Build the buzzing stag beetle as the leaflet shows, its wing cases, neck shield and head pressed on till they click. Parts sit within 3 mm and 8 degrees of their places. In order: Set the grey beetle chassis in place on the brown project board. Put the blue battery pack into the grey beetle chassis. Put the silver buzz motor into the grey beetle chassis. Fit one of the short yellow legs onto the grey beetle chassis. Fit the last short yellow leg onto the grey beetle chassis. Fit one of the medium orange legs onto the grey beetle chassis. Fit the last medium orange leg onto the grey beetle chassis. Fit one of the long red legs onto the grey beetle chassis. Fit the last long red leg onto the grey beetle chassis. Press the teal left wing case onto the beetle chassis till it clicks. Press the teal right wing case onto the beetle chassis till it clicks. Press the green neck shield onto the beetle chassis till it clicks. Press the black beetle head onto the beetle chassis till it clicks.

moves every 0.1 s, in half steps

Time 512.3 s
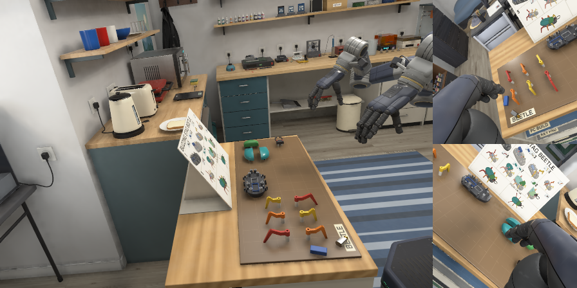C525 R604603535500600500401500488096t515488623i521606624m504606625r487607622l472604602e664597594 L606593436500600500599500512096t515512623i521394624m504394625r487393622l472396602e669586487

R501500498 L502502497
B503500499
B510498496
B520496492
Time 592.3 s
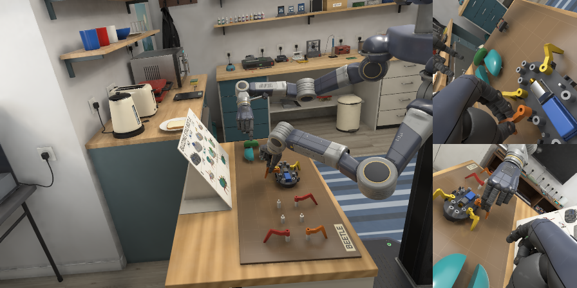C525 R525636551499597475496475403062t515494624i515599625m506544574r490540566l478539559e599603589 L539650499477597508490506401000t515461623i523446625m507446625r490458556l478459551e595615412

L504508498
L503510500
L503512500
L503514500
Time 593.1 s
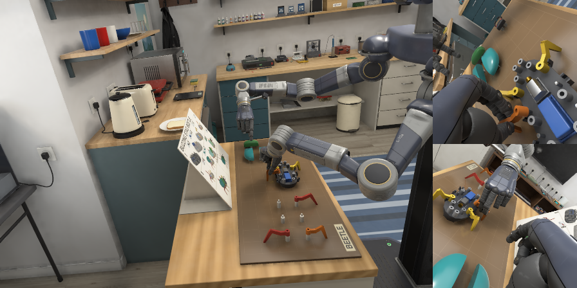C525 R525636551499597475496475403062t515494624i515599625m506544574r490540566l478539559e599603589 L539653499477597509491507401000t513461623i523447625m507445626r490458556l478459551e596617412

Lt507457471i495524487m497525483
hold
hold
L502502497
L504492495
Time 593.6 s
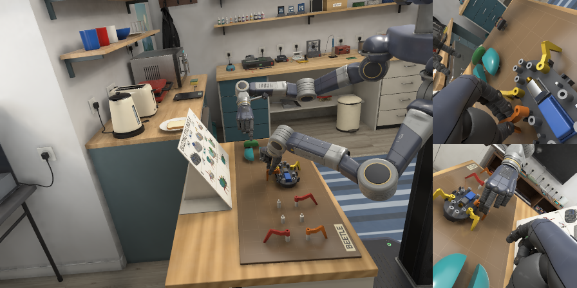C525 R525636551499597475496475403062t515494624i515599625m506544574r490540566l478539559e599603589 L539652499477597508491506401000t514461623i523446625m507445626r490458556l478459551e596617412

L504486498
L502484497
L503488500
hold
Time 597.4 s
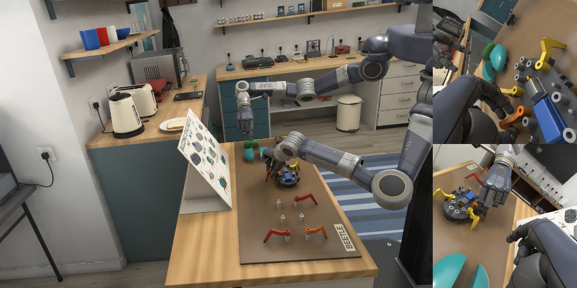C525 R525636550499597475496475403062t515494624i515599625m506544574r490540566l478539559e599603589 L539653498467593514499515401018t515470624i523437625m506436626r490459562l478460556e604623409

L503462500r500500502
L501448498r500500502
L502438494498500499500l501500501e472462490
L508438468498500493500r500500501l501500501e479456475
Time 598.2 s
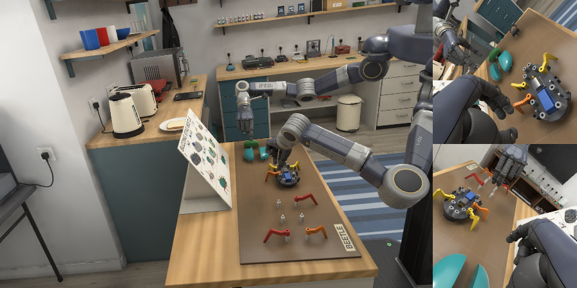C525 R525636550499597475496475403062t515494624i515599625m506544574r490540566l478539559e599603589 L544635477481598511499511401018t515470625i523437625m506436626r490460566l478461560e603614399

L525508392493502477500e527482460
L525510392493502477500e526480462
L525510392493504477500e522480466
L524508393495504478500e518480471
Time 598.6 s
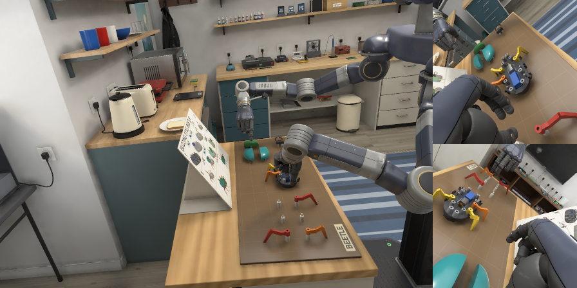C525 R525636550499597475496475403062t515494624i515599625m506544574r490540566l478539559e599603589 L550636454498600507499507400018t515470625i523437625m506436626r490460566l478461560e610612391

L522508392495502478500e516476474
L522508392493502477500e512474476
L524510393493502477500e507472478
L524512399492504478500e505472481
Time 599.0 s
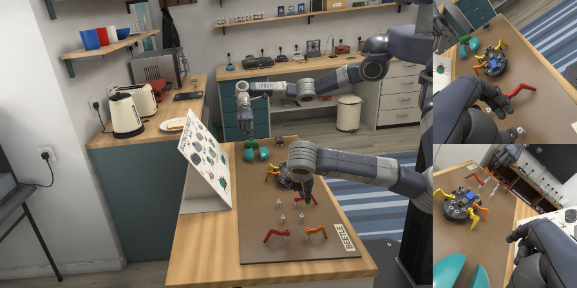C525 R525636550499597475496475403062t515494624i515599625m506544574r490540566l478539559e599603589 L555638430515599503498503400018t515470625i523437625m506436626r490460566l478461560e615608385

L522516408493504479500e502464481
L517526427495502483500e501464483
L512534450496500489500e500478490
L507534475
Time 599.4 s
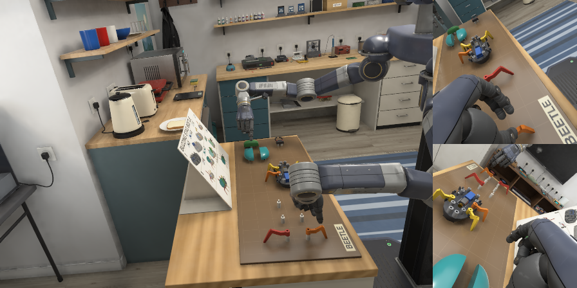C525 R525636550499597475496475403062t515494624i515599625m506544574r490540566l478539559e599603589 L559643415526597499497500400018t515470625i523437625m506436626r490460566l478461560e616603382

L502526494
L502516501
hold
hold
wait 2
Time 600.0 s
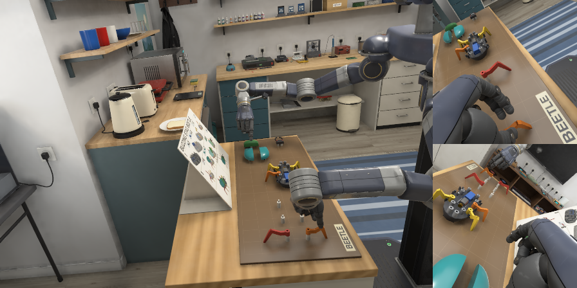C525 R525636550499597475496475403062t515494624i515599625m506544574r490540566l478539559e599603589 L559646415526597499497500400018t515470625i523437625m506436626r490460566l478461560e616604382

hold
L502500504
hold
hold
hold
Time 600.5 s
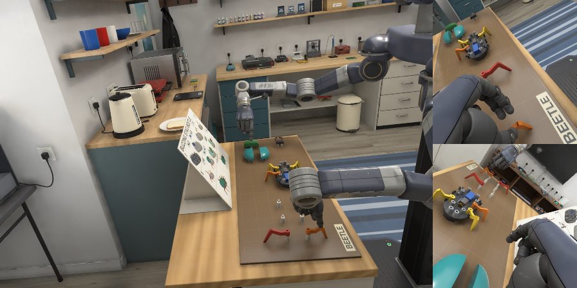C525 R525636550499597475496475403062t515494624i515599625m506544574r490540566l478539559e599603589 L559646416526597499497500400018t515470625i523437625m506436626r490460566l478461560e616604382

L503520500
L503536500500502500500
L502536501
L502526501
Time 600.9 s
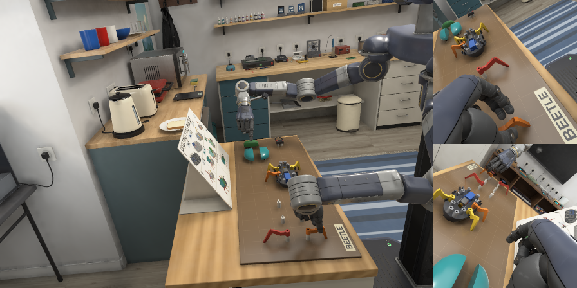C525 R525636550499597475496475403062t515494624i515599625m506544574r490540566l478539559e599603589 L559651416526597499496500400018t515470625i523437625m506436626r490460566l478461560e616606383

L502514501
hold
hold
Lt500495500i500504500m500505500
Lt500494500i500505500m500506500
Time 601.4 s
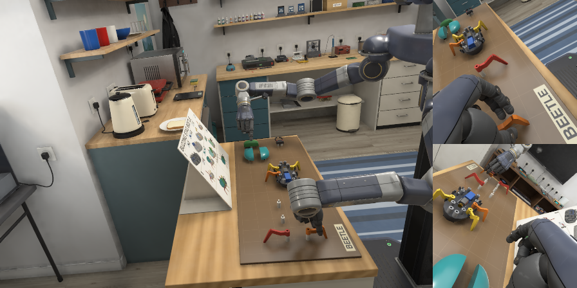C525 R525636550499597475496475403062t515494624i515599625m506544574r490540566l478539559e599603589 L559653416526597499496500400016t515469625i523438625m506438626r490460566l478461560e616607384

Lt500494500i500505500m500506500
Lt500494500i500505500m500506500
Lt500495500i500505500m500506500
Lt500499500i500505500m500501500
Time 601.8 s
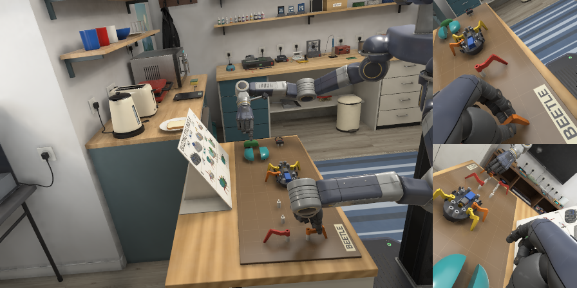C525 R525636550499597475496475403062t515494624i515599625m506544574r490540566l478539559e599603589 L559653416526597499496500400004t515463625i524443626m507444626r490460566l478461560e616607384

L503502500t501488496i499505498m499506497
Lt504468485i497513494m499515491r500499498l501499498
Lt508454470i495521488m498523485r500500497
Lt509451466i495524486m496525483r500500497l501499497
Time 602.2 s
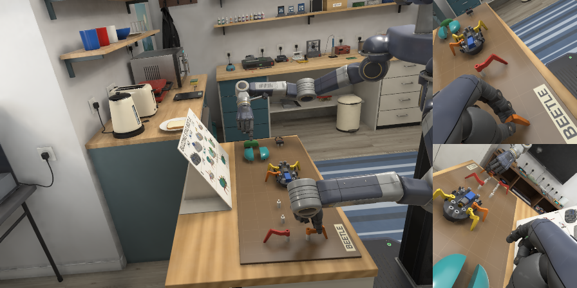C525 R525636550499597475496475403062t515494624i515599625m506544574r490540566l478539559e599603589 L558653415526597499496500400000t515461624i524445625m509445625r490460564l479461558e616607384

Li494524487m494525484r500500497
Li494525487m496526483r500500497l501500498
Lm497526483r500500497l500500498
Lr500500497l500500498
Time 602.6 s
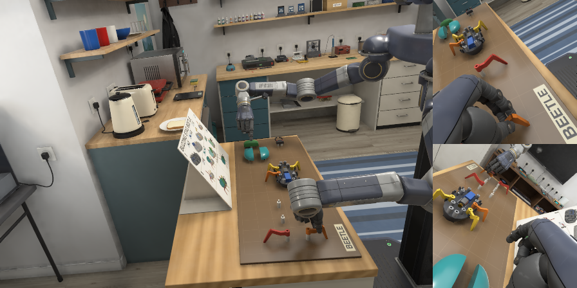C525 R525636550499597475496475403062t515494624i515599625m506544574r490540566l478539559e599603589 L559653415526597499496500400000t515460624i524445625m507445626r490460561l479460555e616607384

hold
L502498501i494526486r500499497l500499498
L502484501
L502470504
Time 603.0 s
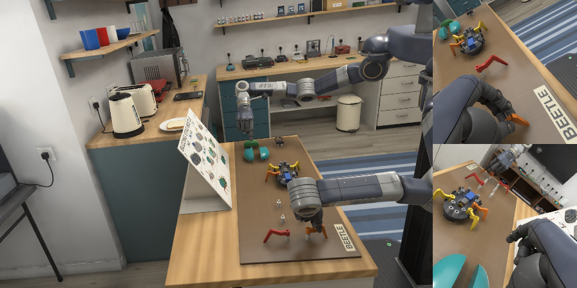C525 R525636550499597475496475403062t515494624i515599625m506544574r490540566l478539559e599603589 L559652416526597499496500400000t515460624i523445625m506445626r490459558l478459553e616607383

L504468521r500499499l500499498e497484495
L508474545502500501500e494490498
L511482573503500500500e492502507
L513490595r500499499e486512514
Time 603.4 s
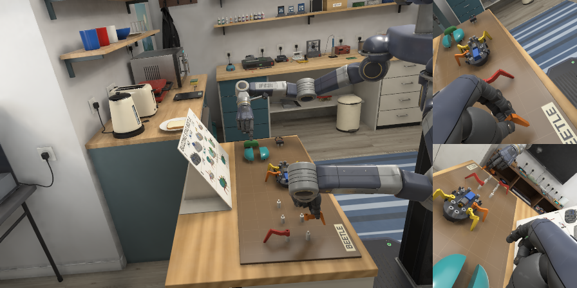C525 R525636550499597475496475403062t515494624i515599625m506544574r490540566l478539559e599603589 L560646425525597500496501400000t515460624i523445625m506445626r490458557l478458551e616606383

L512494607503500500500e482516519
L513496608504500501500e478514521
L515496609506500499500e474512526
L515496609e469510529
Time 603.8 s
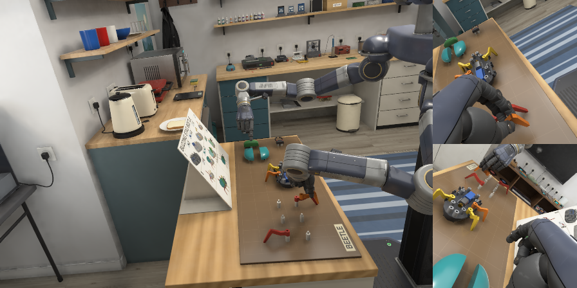C525 R525636550499597475496475403062t515494624i515599625m506544574r490540566l478539559e599603589 L562644449526597502496503400000t515460624i523445625m506445626r490458556l478458551e612610388

L513496608503498500500e464506532
L513496608504498501500e461504536
L513494608504500501500e459502539
L513496608e457500545
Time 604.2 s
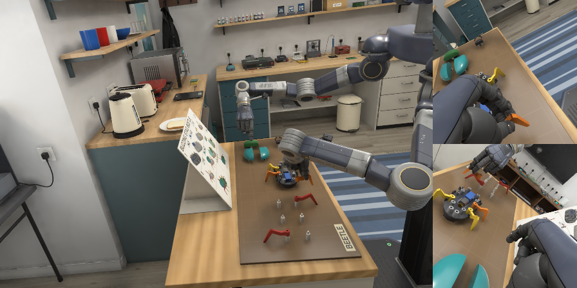C525 R525636550499597475496475403062t515494624i515599625m506544574r490540566l478539559e599603589 L565643473526596504496505400000t515460624i523445625m506445626r490458556l478458551e604612396

L513500605504500501500e457500547
L512504597e463500547
L511516576503500500500e473504540
L508528550503500500500e486510530
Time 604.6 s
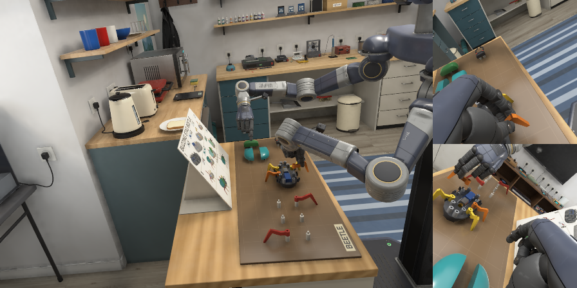C525 R525636551499597475496475403062t515494624i515599625m506544574r490540566l478539559e599603589 L567644494526596505496507400000t515460624i523445625m506445626r490458556l478458551e597612406

L506532525e496510515
L502526504
L501516496
Lt509453468r499499500
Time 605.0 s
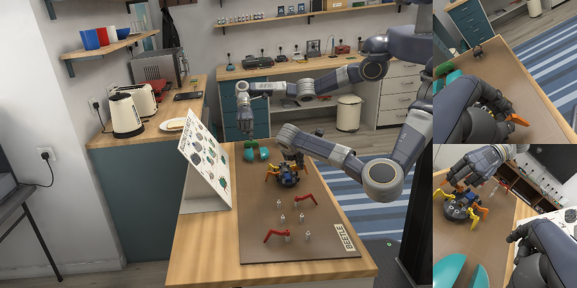C525 R525636550499597475496475403062t515494624i515599625m506544574r490540566l478539559e599603589 L568649497527596506496508400000t515460624i523445625m506445626r490458556l478458551e597615408

hold
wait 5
L501502498
L502504497501502498500
L502508497
